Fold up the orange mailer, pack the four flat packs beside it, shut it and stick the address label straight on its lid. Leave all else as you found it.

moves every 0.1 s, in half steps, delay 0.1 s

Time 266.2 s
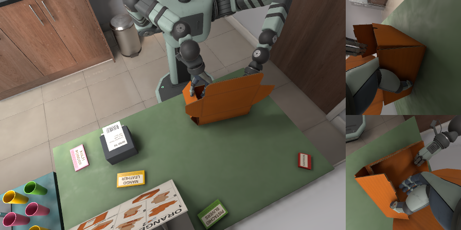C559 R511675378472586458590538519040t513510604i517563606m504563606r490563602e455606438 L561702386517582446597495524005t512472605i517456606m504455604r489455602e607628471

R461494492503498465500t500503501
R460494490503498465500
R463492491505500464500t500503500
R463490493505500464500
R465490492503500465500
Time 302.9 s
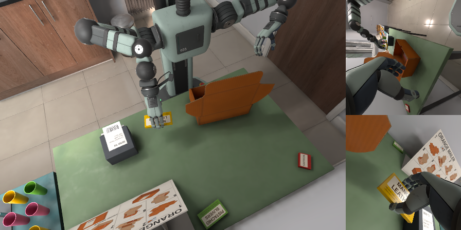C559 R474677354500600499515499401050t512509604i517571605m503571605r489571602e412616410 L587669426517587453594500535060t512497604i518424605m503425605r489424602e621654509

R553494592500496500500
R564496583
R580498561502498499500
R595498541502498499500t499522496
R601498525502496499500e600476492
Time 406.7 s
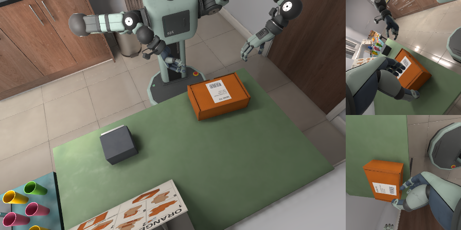C559 R497664404587514453495598521017t513519605i513560606m505537563r492534555e393628439 L568661414501600497596500527060t513497605i518424605m503424605r490424602e583613492

done
